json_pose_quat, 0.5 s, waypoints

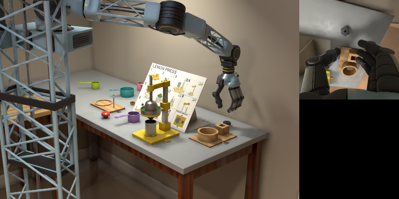R 617 -615 126, -2 -2 -100, -23 -97 2, 48, tips 0 -38 175, 30 33 177, 0 33 177, -30 33 177. Base. Camera -1373 -1223 851, 84 44 -32, 47 -88 1
{"arm": {"position": [0.617, -0.615, 0.126], "rotation": [0.011, 0.993, -0.115, -0.006], "gripper": 0.048, "thumb": [0.000, -0.038, 0.175], "index": [0.030, 0.033, 0.177], "middle": [0.000, 0.033, 0.177], "ring": [-0.030, 0.033, 0.177]}, "base": [0.000, 0.000, 0.000]}

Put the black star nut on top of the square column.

{"arm": {"position": [0.664, -0.612, 0.083], "rotation": [0.017, 0.994, -0.109, 0.001], "gripper": 0.056, "thumb": [0.000, -0.041, 0.176], "index": [0.030, 0.038, 0.178], "middle": [0.000, 0.038, 0.178], "ring": [-0.030, 0.038, 0.178]}}
